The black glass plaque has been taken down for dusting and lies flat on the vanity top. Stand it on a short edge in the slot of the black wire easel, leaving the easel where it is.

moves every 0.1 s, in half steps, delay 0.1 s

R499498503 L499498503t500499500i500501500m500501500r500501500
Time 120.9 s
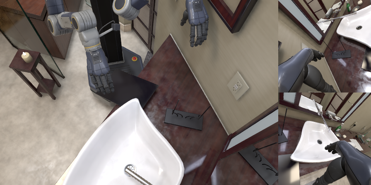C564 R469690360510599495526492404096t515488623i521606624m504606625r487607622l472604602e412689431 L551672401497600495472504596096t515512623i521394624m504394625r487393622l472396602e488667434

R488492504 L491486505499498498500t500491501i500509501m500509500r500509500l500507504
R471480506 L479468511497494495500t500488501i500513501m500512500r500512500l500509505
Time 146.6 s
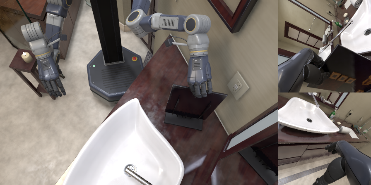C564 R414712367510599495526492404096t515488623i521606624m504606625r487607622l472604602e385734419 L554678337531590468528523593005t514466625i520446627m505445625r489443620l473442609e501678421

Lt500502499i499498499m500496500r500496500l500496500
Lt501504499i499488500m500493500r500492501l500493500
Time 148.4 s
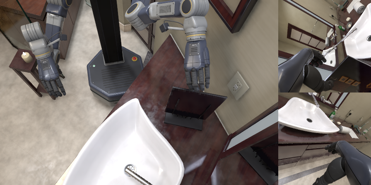C564 R414712367510599495526492404096t515488623i521606624m504606625r487607622l472604602e385734419 L548661341531589467528525593057t515489624i521417625m504417625r488417622l472415609e501670423

L475480572e450496508
L475488577
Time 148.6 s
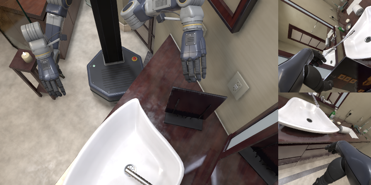C564 R414712367510599495526492404096t515488623i521606624m504606625r487607622l472604602e385734419 L545658349531589466528525593057t515489624i521417625m504417625r488417622l472415609e496668424

L478494575
L483498567
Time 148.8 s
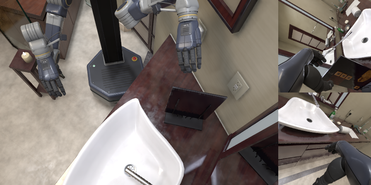C564 R414712367510599495526492404096t515488623i521606624m504606625r487607622l472604602e385734419 L542657357531589466528526593057t515489624i521417625m504417625r488417622l472415609e491669425

L486500555
L490500541
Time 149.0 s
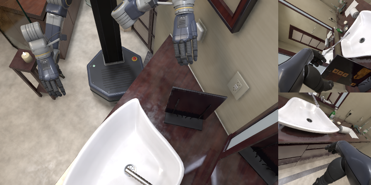C564 R414712367510599495526492404096t515488623i521606624m504606625r487607622l472604602e385734419 L540656364531589466528526592057t515489624i521417625m504417625r488417622l472415609e487670426

L494500528
hold
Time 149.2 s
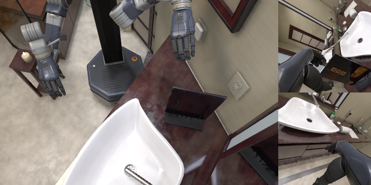C564 R414712367510599495526492404096t515488623i521606624m504606625r487607622l472604602e385734419 L539656367531589466528526593057t515489624i521417625m504417625r488417622l472415609e485671426

hold
hold
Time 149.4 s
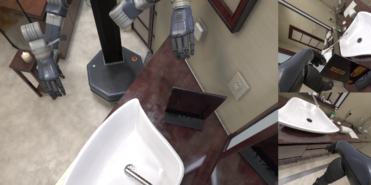C564 R414712367510599495526492404096t515488623i521606624m504606625r487607622l472604602e385734419 L539656368531589467528525593057t515489624i521417625m504417625r488417622l472415609e485671426

hold
hold
L504500503
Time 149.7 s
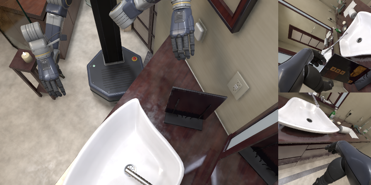C564 R414712367510599495526492404096t515488623i521606624m504606625r487607622l472604602e385734419 L539656368531589467528525593057t515489624i521417625m504417625r488417622l472415609e485671426

hold
hold
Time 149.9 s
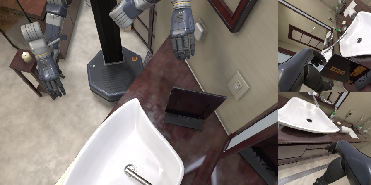C564 R414712367510599495526492404096t515488623i521606624m504606625r487607622l472604602e385734419 L539657368531589467528525593057t515489624i521417625m504417625r488417622l472415609e485671426

hold
hold
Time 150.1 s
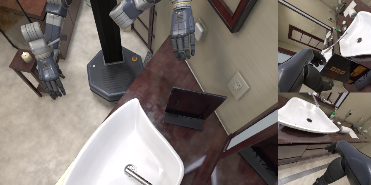C564 R414712367510599495526492404096t515488623i521606624m504606625r487607622l472604602e385734419 L539657368531589467528525593057t515489624i521417625m504417625r488417622l472415609e485671426

hold
hold
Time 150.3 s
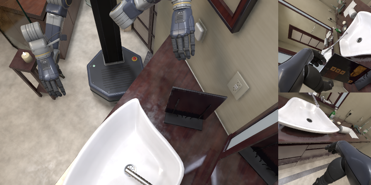C564 R414712367510599495526492404096t515488623i521606624m504606625r487607622l472604602e385734419 L539657368531589467528525593057t515489624i521417625m504417625r488417622l472415609e485671426

hold
hold
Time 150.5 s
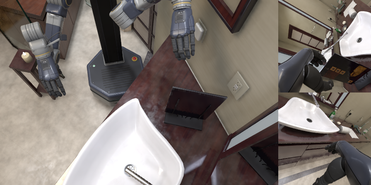C564 R414712367510599495526492404096t515488623i521606624m504606625r487607622l472604602e385734419 L539657368531589467528525593057t515489624i521417625m504417625r488417622l472415609e485671426

hold
hold
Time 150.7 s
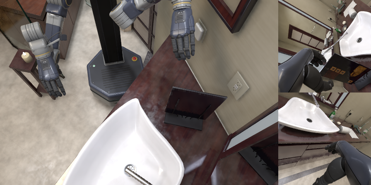C564 R414712367510599495526492404096t515488623i521606624m504606625r487607622l472604602e385734419 L539657368531589467528525593057t515489624i521417625m504417625r488417622l472415609e485671426

done
